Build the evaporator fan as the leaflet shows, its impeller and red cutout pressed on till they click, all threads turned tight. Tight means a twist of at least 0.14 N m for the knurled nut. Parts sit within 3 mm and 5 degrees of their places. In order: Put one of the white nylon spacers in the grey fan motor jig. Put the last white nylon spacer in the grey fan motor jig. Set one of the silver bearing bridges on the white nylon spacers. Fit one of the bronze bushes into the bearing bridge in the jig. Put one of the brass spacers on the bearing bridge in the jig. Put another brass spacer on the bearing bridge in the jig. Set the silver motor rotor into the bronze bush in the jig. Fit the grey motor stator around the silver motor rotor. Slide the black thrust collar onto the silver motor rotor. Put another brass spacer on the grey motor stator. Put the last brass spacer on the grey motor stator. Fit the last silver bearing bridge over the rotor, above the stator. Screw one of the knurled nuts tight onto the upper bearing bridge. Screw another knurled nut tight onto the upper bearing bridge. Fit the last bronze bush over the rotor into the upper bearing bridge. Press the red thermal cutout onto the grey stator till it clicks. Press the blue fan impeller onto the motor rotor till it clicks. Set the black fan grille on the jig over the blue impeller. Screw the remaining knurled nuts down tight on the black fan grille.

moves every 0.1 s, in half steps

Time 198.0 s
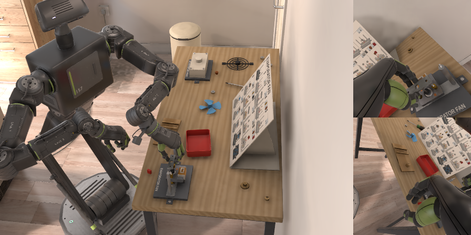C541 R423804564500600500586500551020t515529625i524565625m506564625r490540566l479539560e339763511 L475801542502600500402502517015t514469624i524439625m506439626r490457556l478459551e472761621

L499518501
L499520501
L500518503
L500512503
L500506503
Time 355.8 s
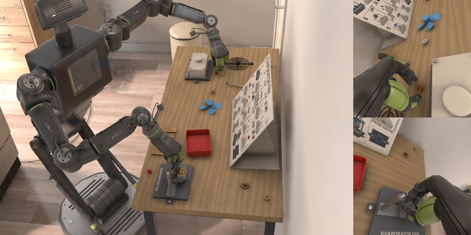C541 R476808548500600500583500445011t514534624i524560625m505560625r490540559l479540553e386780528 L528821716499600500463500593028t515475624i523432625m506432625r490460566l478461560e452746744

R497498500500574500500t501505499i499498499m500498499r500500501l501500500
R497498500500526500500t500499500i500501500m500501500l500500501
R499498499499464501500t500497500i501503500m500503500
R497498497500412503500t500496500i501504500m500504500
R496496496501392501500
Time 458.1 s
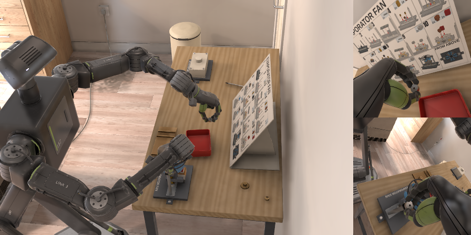C541 R473793524500600501455500589012t515533624i524560625m506560625r490543556l478542551e427761462 L514798593500600499403500477012t515468624i524441625m507440625r490457556l478458551e441758648

L481492480500506500500
L460484461500512500500
R497500497t502507498m500497499 L442478444500516500500
Rt501506498i499496499m500498499 L434474433500520500500
Rl500500501 L427472425500522500500
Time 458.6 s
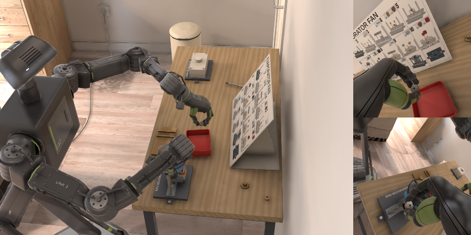C541 R473794524500600501455500589011t515533624i524560625m506559625r490543556l478542551e427761462 L505795584500600499401500486012t515468624i524441625m507440625r490457556l478458551e441758647

Rr500500501 L427472425500522500500e516486477
L426472427501522501500
L425474425501522501500
L429478429500522500500
L439486439499520501500
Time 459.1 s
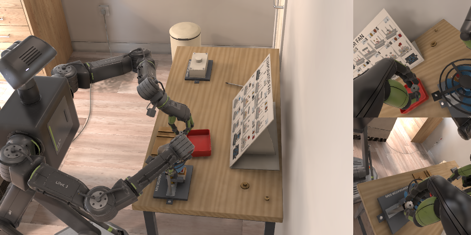C541 R473794524500600501455499589012t515533624i524560625m506560625r490543557l478542552e427761462 L483787563500600500400500509012t515468624i524441625m507440625r490457556l478458551e446755640

Rt502507498i499495498m500496498 L459504459500514503500
Rt502508498i498494498r500500499 L479522478
L491520492
Rl500500499
hold
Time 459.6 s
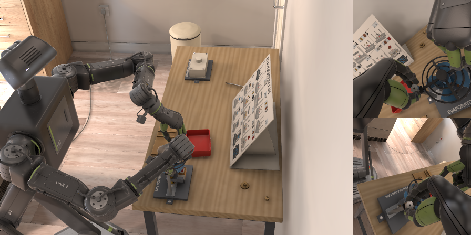C541 R473794524500600501455499589011t515533624i523560625m506559625r490543556l478542551e427761462 L478790557499600500401499515012t515468624i524441625m507440625r490457556l478458551e447757636

hold
hold
hold
L500498500
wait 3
L497504500
L497508500
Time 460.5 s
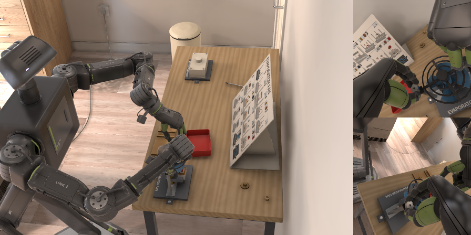C541 R473794524500600501455499589011t515533624i523560625m506559625r490543556l478541551e427761462 L478791557499600500401499515012t515468624i524441625m507440625r490457556l478458551e447757637

L499508499
L499504499
L499504499
L497504500t501489497i499505499
Rt501508498 L497506500499500499500
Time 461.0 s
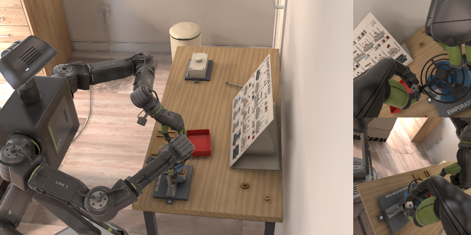C541 R473794524500600501455500589011t515533624i523560625m506559625r490543556l478541551e427761462 L478793557499600500401499515012t515468624i524441625m507440625r490457556l478458551e447759637

L499504499
L499502499
R499498499
L499500499
hold
R499498499500508500500t501510497i499493498l501500500 L499500499501508499500t501487496i499506498
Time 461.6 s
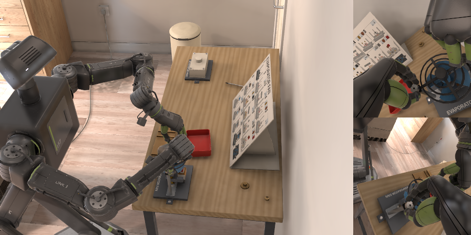C541 R473794524500600501455500589011t515533624i523560625m506559625r490543556l478541551e427761462 L478794557499600499401500515012t515468624i524441626m507440625r490457556l478458551e446759637

R497498500500546500500t502515495i499491497m500494498 L499500499500546500500t502482494i499508497m499507497
R496498499500586500500 L499498501500586500500e466496561
R496498499500602500500t502515495i498491497 L499498501500602500500e467484557
R497498500500598500500m500493497 L500498500499600499500t501482494m500506498
R497498500501594499500 L501498499499596499500
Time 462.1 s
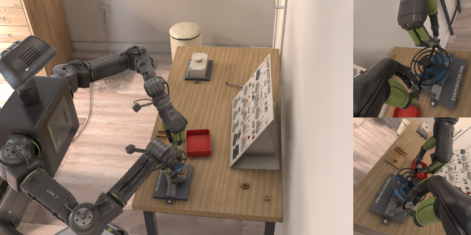C541 R472794524500600499531501595010t513534624i524559625m506559625r490543556l478542551e418763448 L478794558499600500441499580010t517467624i525442625m506442625r490457556l478458551e440757648

R499498499501590499500 L500498500499592499500
R500498500501590501500 L499498499499590499500t499483494
R500496500501594501500 L499498499500594500500
R499496499500596500500 L499498499500596500500
R499498499500602500500 L499500499500602500500t498484494i498509497
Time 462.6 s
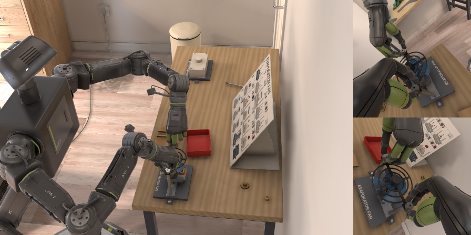C541 R472794524500600499592501538010t514534624i524559625m506559625r490543556l478542551e416761445 L478793558499600500522501597010t517466624i525441626m506441625r490457556l478458551e444760642

R499498499501612499500 L499500499500610500500e544496410
R499498499501596499500t502508498i499495499m500496499 L499500499500596500500t498491498i499505499m500503499e538484418
R499498499500552500500t500501500i500499500m500499500 L499500499500552500500t500499500i500501500m500501500
R499498499500494500500t500498500i500502500m500502500 L499498499501494499500t500502500i500498500m500498500
R499498499499434501500t500497500i500505500m500504500 L497498500504434498500t500504500i500496500m500496500e477498558
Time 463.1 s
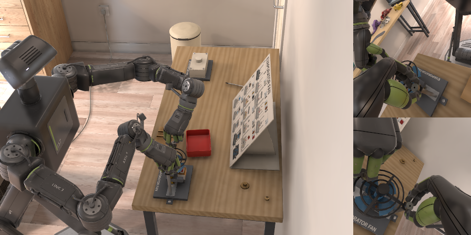C541 R473794524500600500600500497014t514531624i524560625m506560625r490543556l478542551e423761454 L478793557499600499560501580014t518468624i526439626m506440625r490457556l478458551e450758630

R497498497499398501500t500497500i500505500m500505500 L494500500503398500500t499505500i500493500m500493500r500501502l500501501
R499496499501394499500e461498448 L494498500500394500500t498505500i499494499r500502504l500502504
R500496500501400499500t501499500i500502500m500503500r500499502l500499502 L496496499499400499500t498502500i499497499r500501503l501502506
R500496500501404499500t501499500r500497504l500499503 L499496499499406499500r500501506l500500504
R497498500503408500500i500501500r500498506l501498506 L499498499499410501500i499501500m501500500l500500502
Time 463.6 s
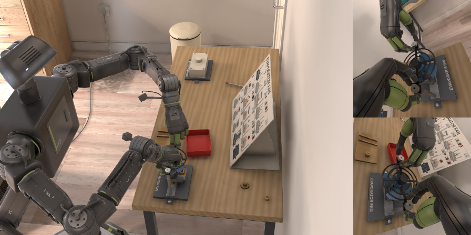C541 R473794524500600499568501573021t514529624i524565625m506565625r490541558l478541552e415760444 L478794557500600500479500598024t515473624i524433625m506434625r490459560l478460556e441756648

R497498500503408500500t501505500i500495500m500495500r500499508l501498507 L499498499499410501500t500494500i499504500m501505500r500501506l501501504e493494510
R497498500501408499500t501505500i500495500m500495500 L497498500500408500500t500495500e502528491
R499498499500406500500i500495500m500495500l500500503 L499496501500404500500t500495500i500504500m500505500e514552467
R499498499500398500500t500504500i499500500m500496500 L499498499500398500500t500501500i500504500m500505500
R499498499500396500500t500505499i499497499m500498499 L499498499500396500500t500501500i500504500
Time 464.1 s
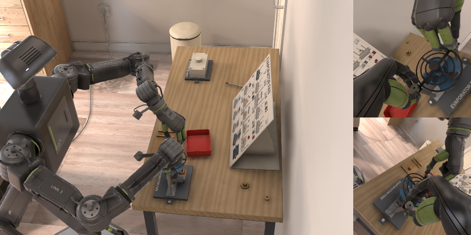C541 R473794524500600500477500597013t515533625i523561626m506561626r490540566l478539560e423762454 L478794558499600499408499538015t515470625i524439625m507440626r490460566l479461560e442762644

R499498499500464500500t501511497i499494498m500496498r500500497l501500498 L499496499501462499500t500498500i500501500m500501500
R496498499499554499500t501516494i499491497m500493496 L499498499501554499500t501489497i500502499m499503498r500500499l500500499
R496498499500598497500t500514495i499493498m500495498r500500497l501501497e454500425 L497498500503598500500t501483495i499504498m499506497r500500497l500500497
R496498502501602499500t501513495i499492497m500495497r500500497l501500497 L499496501500602500500t501481494i499506498m499507497l501500497
R497498500501600499500t503514495m500494497 L500496500500600500500t500484495m500507497r500500497
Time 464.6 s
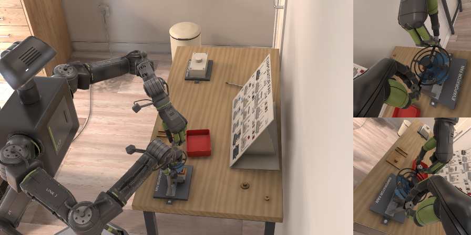C541 R472794524500600499522501598010t513534624i524560625m506560625r490540562l479539556e418761447 L478794558499600501433499574011t516467624i524440625m506441625r490460564l479461557e440762647

R500498500501596499500r500500497l500500498e476494470 L501496499497596500500i499508497m500508496r500500497l501499497
R500496500501594499500i498494498r500500497l500500498 L499496499497594500500
R500496500500596500500e503500503 L499496499500596500500t498485495m500507497r500500497l500500498
R500496500500598500500r500501497l500501498 L499496499500598500500i498507498r500500497l500500498
R500496500501604499500 L499496499500602500500
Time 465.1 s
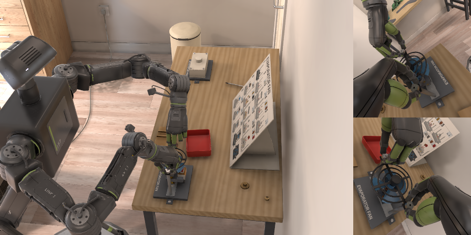C541 R472794524499600499589501545010t515534624i524560625m506560624r490540558l479539553e416760445 L478794557499600500515500599010t517467624i524440625m506442625r490460560l479460554e444763641

R499498499501612499500 L500498500500612500500r500499497l500499498e543488412
R499498499501592499500t501507498i499496499m500497499 L500498500500592500500t499492498i499504499m500504499r500500499l500500499
R500498500499548499500t499500500i500499500m500500501r500499501l500499501 L500498500500548500500t500501500i500501500m500501500r500500501l500500501
R499498499497488500500t500498500i500502500m500502500 L497498500501486499500t500503500i500499500m500498500
R499496499497428503500t501497500i500505500m500505500 L497498500501428499500t499504500i500497499m500496499e474504563
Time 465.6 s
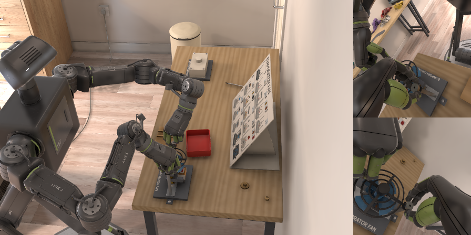C541 R472794524500600500600500499014t514531624i524561625m506561625r490540558l478539553e423760453 L478794557499600500559501581015t517469624i524438625m506440625r490460559l479460553e449762629

R499496499499398501500 L496498502501398499500t500504499i500496499m500496499
R499496499500396500500m500502500e464490451 L496498502500396500500t500503500m500497500
R499498499500402500500 L496498499499402499500i501500500m500497500r500500501
R500498497503404500500t500499500m500501500r500500502l501500502 L499498499499404499500t499501501i500500501m500497501r500500502l501501502
R499498499503406500500t500498500i500501500r500500504l500500503 L499498499499406499500t499500500l500501504
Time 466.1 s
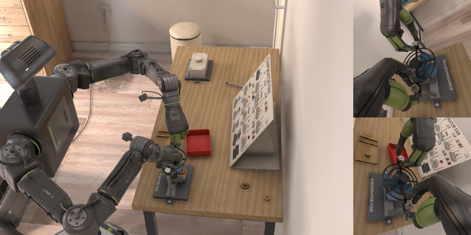C541 R473793524500600499561501579020t515530624i524565625m506565625r490540559l479539554e415759443 L478794558500600500470500595022t516473625i524435625m506435625r490460561l479461555e441761647

R499500499500406500500t500504501i500496501m500496501r500500507l500500506 L499496499500406500500t498494500i499503501m500504501r500500506l500501506e492514509
R497498500500404500500m500496501l500500505 L497496500500404500500t499494500i500505500m500505500e503548479
R497498500500400500500i500495500m500496500 L500498500500400500500i500506500m500506500e515548460
R499498499500392500500t500502499i500498499m500499499 L499500499499392499500t500499499i500501499m500501499
R499498499501406499500t501508497i499496498m500497498r500500499l501500499 L496498499499406499500t501493498i499503499m500502499r500500499l500499499
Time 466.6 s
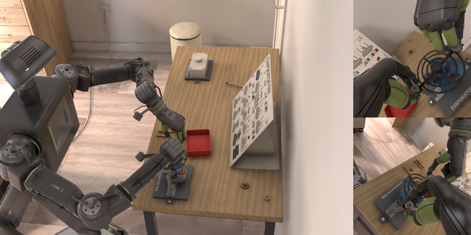C541 R473794524500600500473500596014t515533625i524561626m506561625r490540566l479539560e423760454 L478794558500600499406500534015t514470624i524440625m506440625r490460566l479461560e442768641

R497498500501488499500t501514495i499493497m500494497r500500497l501500497 L497498497500488500500t503486495i499505498m500504497r500500497l501500497
R496498499500572500500 L499496499503570500500t503483495i499507498m500507497
R496496499500602500500t500511497i499495499m500497499r500500497l501500497e455498428 L499496499503602500500m500505498r500500497l501499497e473486554
R497496500501602499500t502511497m500496499r500500497 L499496499500604500500t502484495i498508497m500505498r500500497l501500497e482464543
R499496501501598499500t503512496i498495498m500495498l500500498 L499496499499598501500e494460524
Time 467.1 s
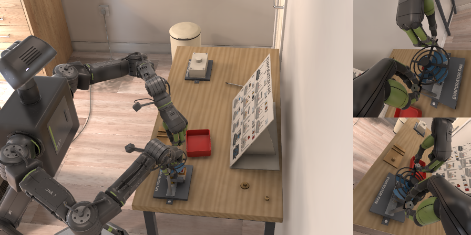C541 R472794524500600499537501593011t514534624i524560625m506560625r491540561l480539556e417759446 L478794558500600500445499584011t515467624i524440625m506442624r491460561l480461555e440764647

R499496499501594499500t503514495i498493498m500494498r500500497l500500498e481490474 L499496499499594501500r499500497l500500498
R499496499501592499500t503516495l500500498 L499496499500594500500r499500497l500500498
R500496500500594500500r500501497l500501498 L497498500499594499500
R500496500500596500500t503515495m500494497l500501498 L497496500499594499500t501485495i499509497r500499498l500499498
R500498500500602500500t502515495i499492497r499501498 L497498500500600500500
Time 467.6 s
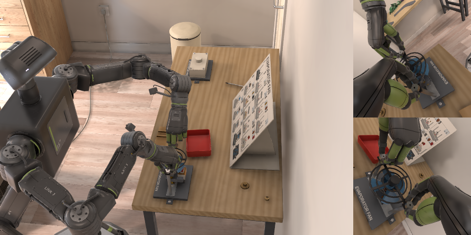C541 R472794524500600499591500541010t515534624i524560625m506560625r491541558l479540553e417757445 L478794557500600499520501598011t515467624i523439625m506442624r490460558l479460553e444763640

R500498500501610499500 L499498501501610499500t500488497i499508498m500504499r500499498
R499498499500584497500r499501499l500501499 L499498501500582500500t500490497i499507498m500503499r500499499l500499499
R499498499499538499500 L499498501500536500500r500499499
Lr500498499l500499499
Ri498494498r500502499l500501499 Lt500489497m499505498
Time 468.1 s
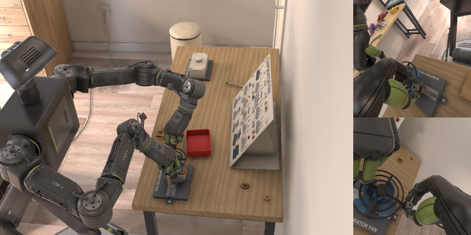C541 R472794524501600500599499485010t515534624i524559625m506560624r490542556l478541551e424757454 L478794557499600499569501572012t514467624i524439625m506441625r490458556l478459551e450763627

Rt503514495m500495498r500501500
Rt501506498i499497499m500498499 Lt500495499i500503499m500502499
Rt500499500i501500500m500501500r500499500l500499501 Lt500501500i500499500m501499500r500501500
R499496499500466503500t500498500i500502500m500503500r500499500 L497498500501466499500t500503500i500497500m501497500e490498529
R499496499500418503500t500496500i500505500m500505500 L497498500501418499500t500505500i500496500m500496500
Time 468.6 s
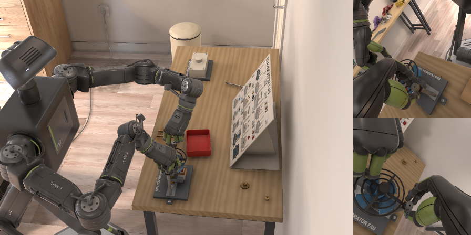C541 R472794524500600500600500494014t515532624i525561625m506561624r490542556l478541551e423757452 L478794557500600500562500578015t514468624i524437626m507439625r490458556l478458551e449762629

R499496499500396500500 L494498500500396500500i500496500m500496500
R499498499501398499500m500501500e464496453 L493498499499398501500
R499498499501402499500t500498500m500501500r500499502l501500502 L496496499497404500500t501501500m500498500r500500503l500501504
R499498499501406499500i500501500r500499504l500500503 L499498499497408500500t501501500r500501503l500501503e475486545
R499498499501408501500t500501500i499499500m500501501r500499508l501498508 L499498499497410500500t501499500i500502500m500501500r500501507l501502506
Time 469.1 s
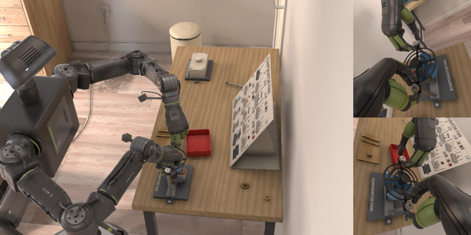C541 R472794524500600499559501581022t515528624i524565625m506565624r490540559l478541554e415756443 L478794558499600500468500595023t514472624i524433626m506435625r490459559l478460554e440762647

R500498500501408501500t500505500i499496500m500497501r500500508 L497496497500408500500t501495500i500506500m500504500r500501508l501502506e494518503
R497500500501406499500 L499496499500404500500e505540480
R497500500501400499500t500504500i500496500m500495500r500500502 L499498499500400500500i500506500m500505500
R499498499500390500500t500504500i500501500m500495500 L497498500500390500500t501500500i500501500m499500500
R499498499500414500500t500504499i500498499m500498499r500500499l500500499 L496500499500414500500t501494498i499503499m500501499r500500499
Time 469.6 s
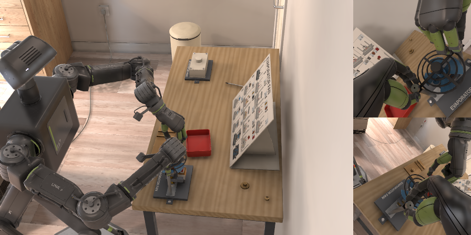C541 R473794524500600500472500596014t516532625i524562625m506561626r490540566l479539560e424759454 L478794557500600499406500533015t515469625i524440626m506439625r490460566l479461559e443766641

R497498500500498500500t501511496i499495498m500496497r500500497l501500497 L499498499500498500500t502487496i498505498m500504498r500500497l500499498
R496498499499576499500t501516494i499492498m499494497 L499498499503576500500t502483494i498508497m500507497l501500497
R494496500500604497500t500511496i499496499m500496498r500500497l501501497e453496427 L497496500501602499500i499506498r500500497l501500497e474474552
R496496502501600499500t501511497i499495499r500500497l501500497 L499496499500602500500i499507498r500500497l501499497e483448545
R499496501501596499500t502512496m500494497 L500496500499598501500l501500497e495458520
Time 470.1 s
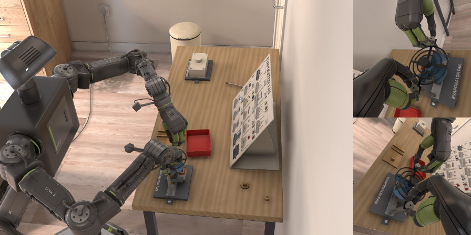C541 R472794524500600499537501593012t514534624i524560625m507562625r490540561l479539556e417758445 L478794558499600501446499584011t516467624i523441625m506440624r491460562l479460555e440761648

R500496500501592499500t503514495i499495498m499492497r500500497l500500498e484490479 L500496500497592500500t500485496r500500497l500500498
R500496500503592500500t503515495l500500498 L500498500499592499500r499500497l500500498
R501496499501594501500t503516495i499494498r500501497l500500498 L499498499500592500500
R501496499500596500500l500501498 L499498499500594500500t500485495i499508497r500499497l500499498
R500496500500602500500 L500498500500602500500
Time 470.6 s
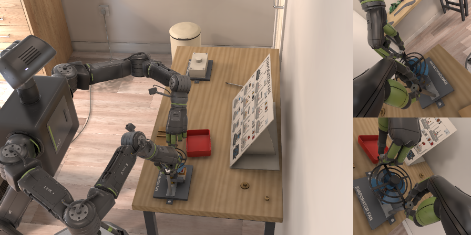C541 R472794524500600500591500541011t514534624i524560625m506560625r490541558l479540553e417756444 L478794557499600500519500598011t516467624i524441625m506440624r490460558l479460553e444761641

R500498500500610500500t502514496r500501499 L500498500500610500500t499487495i499507497r500499499
R500498500499584499500t501506498i499497499m500497499 L500498500500582500500t500494498i499503499m500502499
R499498499499538499500t500499500i500501500m500501500r500500501l500499501 L499498499500538500500t500501500i499500500m500499500r500501501l500500501
R500496497500476500500t501498500i500504500m500503500r500499501 L497498500503476500500t500503500i499498500m500497500r500501501e494498519
R500496497499420501500t501497500i500505500m500504500 L496498499504420498500t499505500i499497500m500496500
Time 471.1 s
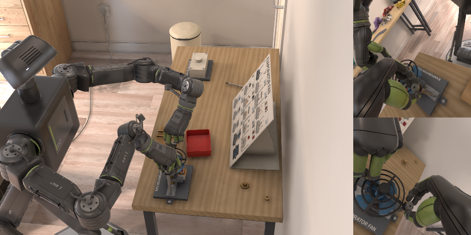C541 R473794524500600500600500494015t514531624i524561625m505561625r491541558l478540553e422756452 L478794557499600499562501578014t517468624i524438626m506439624r490460558l479460553e449761630

R497496497499396501500i500503500e456494438 L494498500501396499500t499504500i500497500m500496500
R497498497500398500500m500502500e466486455 L494496500500400500500m500498500
R499498499500404500500t500499500i500501500m500502500r500500502l501500502 L497498500499404501500i500498500r500500502l501501502
R500500500500406500500r500500504l500500503 L499498499499406499500i500498500m500499501l500501504
R500498500503408500500t501501501i500501501m501500501r499500507l500500506 L499498499500410500500t499499500i500501500r500500505l500501506
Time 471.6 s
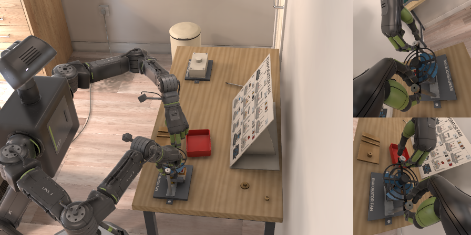C541 R473794524500600499559501581021t514529624i524565625m506565625r491540561l479539555e415755443 L478794557500600500468500595022t516472624i523434626m506435625r490460560l479461555e440760647

R499498499503408500500t501505501i500497501m501496501 L499496499500408500500t499496501i500506500m500503501r500500506l500500505e496516502
R497500497500406500500t501505500 L499498499500404500500m500504500e505546480
R497498500500400500500t500505500i500494500m500494500r500500501 L497498500499398499500t500495500i500506500m500505500e515546460
R497498500500392500500t500504499i500498499m500498499 L497498500499392499500t500497499i500502499m500501499
R497498500501412499500t500510497i499496499m500496498r500500499l501500499 L497498500500414500500t501492498i499504499m500502499r500500499l500500499
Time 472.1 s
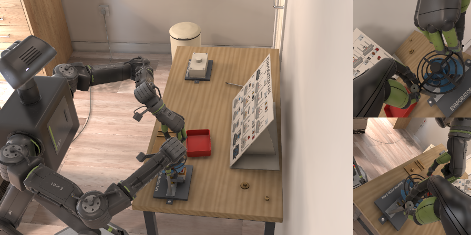C541 R473794524500600500472500596013t515533625i524561625m506561626r490540566l478539559e424758454 L478794557500600499406500533014t514469625i524441626m506439625r490460566l479461559e443767641

R497498500501498499500t501516494i499494497m500494496r500500497l501500497 L500498500501498501500t502486495i499507497m500505497r500500497l500500497
R496498499499576499500t501518493i499493497m499493496 L500498500503574500500t503482494i499508497m500506497l501500497
R494496500499602499500t501516494m499494497r500500497l501500497e456492430 L499496501501600499500m500505498r500500497e474476552
R496496502501598499500t502511497i499496499m500495498r500500497l501501498 L499496501500600500500i498507498r500500497l501499498e485452540
R499496501501594499500t504513496i499495499m500494498l501501498 L500496500499594501500l501500498
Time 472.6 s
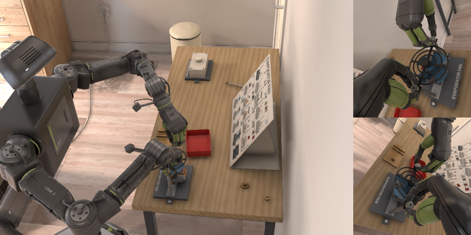C541 R472794523500600499528501596010t513535624i524560625m506561625r490540562l479540556e417757445 L478794557500600501438499578011t515467624i524441625m506441624r491460562l479460556e440762648

R500496500501590499500t504515495m500493497r500500497l500500498 L500496500497592500500t501484495i498508497m500506498r500500497l500500498
R500496500501590499500t504516494i498493498l500500498e493494490 L500498500497592500500i498509497r500500497l500500498
R500496500501592499500t503516494r500501497l500500498 L500498500500592500500
R500496500500596500500l500501498 L500498500500594500500t500484495r499499498l500499498
R500496500500602500500m500494498r500501498 L500498500500600500500
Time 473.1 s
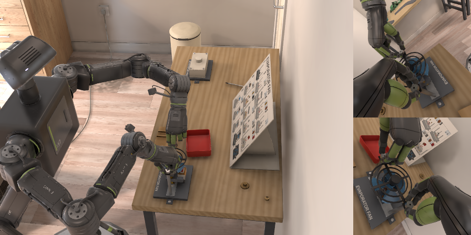C541 R472794523500600499594500534010t515535624i524561625m506560624r490541558l478541552e416754444 L478794558500600500527500596011t516466624i523441626m507441624r490460558l479460553e444762641

R501498501500610500500t502515495 L500498500500610500500t500485495i499509497
R500498500501586499500t501507498i499496499m500497499 L500498500500586500500t500493498i499505499m500503499
R500498500499542499500t500501500i500501500m500501500r500500501l500500501 L500498500501542501500t500501500i499500500m500500499r501501501l500501501
R501498499497484500500t501499500i500503500m500503500e494494489 L497498500501482501500t500503500i499498500m500498500e496496513
R500496497499428501500t501497500i500506500m500505500 L497498500503428500500t499505500i500496499m500496500
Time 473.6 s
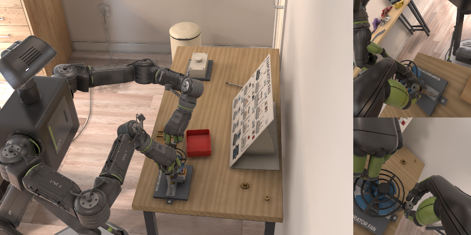C541 R472794524501600500600499493014t515532625i524562625m506561625r490541558l478541553e423753452 L478794557499600499564501577014t517468624i523439626m507439624r491460558l478460553e449762629

R500496497499400501500t501498499i500504500e456494438 L497498500501400499500m500495500
R500498497500400500500m500502500 L497498500500400500500m500497500
R500498497500408500500 L494498500497408500500i500497500r499500501l501500501
R499498499500410500500t500499500l500499500 L497498500499412499500t499501500i500498500m500499501r499500502l500500502e474486546
R499498499501412501500t499498500r500499504l501498503 L499498499500412500500r499499505
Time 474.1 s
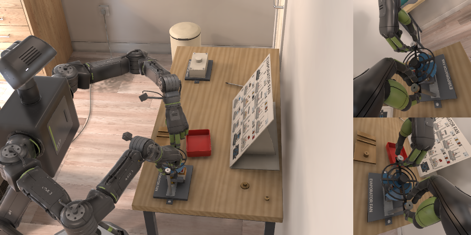C541 R473794524500600499569501572020t516530624i524566625m506565625r490541558l478541553e415753442 L478794558500600500481500598022t516472624i524434625m507435625r490461559l479460554e441761647

R497498500501412501500t499503501i500496501m500496501r500499508l501498507 L499496499499412501500t499495500i500505500m500504501r500499507l500501506e491504513
R497498500501408499500i500496500 L496498499499408501500i500504500e501542484
R499498499501402499500i500495500m500496500e535532551 L499498501500402500500i500505500m500505500e510556466
R499500499500396500500m500499499 L499498499499394499500t500501500i500505500m500505500
R499500499500394500500t501508498i499495499m500497499r500500499l500501499 L499498499500392500500t501495499i500502500m500502499r500500499l501500500
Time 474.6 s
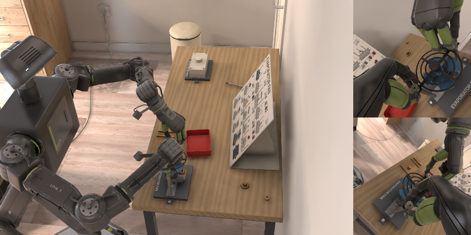C541 R473794524500600500479500598014t515532625i524561626m506561625r490540566l479539560e422759453 L478794558500600499408500539015t514470625i524440626m507441626r490460566l478461560e442768642

R497498497500460500500t501514495i499493498m500494498r500500497l501500497 L499496499501460499500t502488496i499504498m499504497r500500497l501499498
R496498499499550499500t501518494i499492497m500492497 L499496499503552500500t503481494i499505498m499506497l501500497
R496498499499598499500t500515494m500494497r500500497l501500497 L497496500503598500500i499505498m499505498r500500497
R496496499501602499500t501511496i499495498m500495498r500500497l501500497e458490437 L499496499500602500500i499507498r500500497l501500497e479470546
R497496500501598499500t504512496i498495498m500494497r500500497 L501496499499598501500t500485495m500505498r500500497e491456530
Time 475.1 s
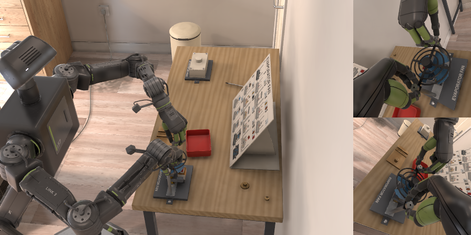C541 R472794524500600499531501595011t513534624i524560625m506561625r490540561l480539555e418759447 L478794558499600501440499580010t516466624i524440625m505442624r490460562l479461556e440765646

R500496500501594499500t505514495i498494498m500492497r500500497l500500498 L501496499499594501500r500500497l500500498
R500496500501592499500t504515495r500500497l500500498e491496489 L499498499499592499500i498508497r500500497l500500498
R499496499500592500500 L499498499499592499500
R499496499501594501500m499493497r500501498l500501498 L499496499500592500500t499485495m500504498r500499497l500499498
R499496499501598499500 L499496499500598500500
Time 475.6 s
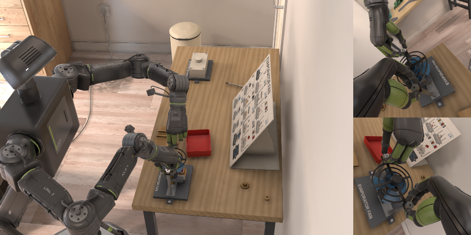C541 R472794524500600500592501539011t515534624i524560625m506560625r491540558l479540552e416756444 L478794558500600500521500598010t516466624i523440625m506442624r491459558l479460553e443763642

R499498499501608499500 L500498500500608500500
R499498499501598499500i498492498r499501499l500501499 L500498500500598500500t498485495r499499499l500499499
R500496500499556499500 L499498499501556501500
L497498500503518500500
R500498497500502500500t503516495m500495498r500502499l500501500 L497498500t497486495r500499499l500499499
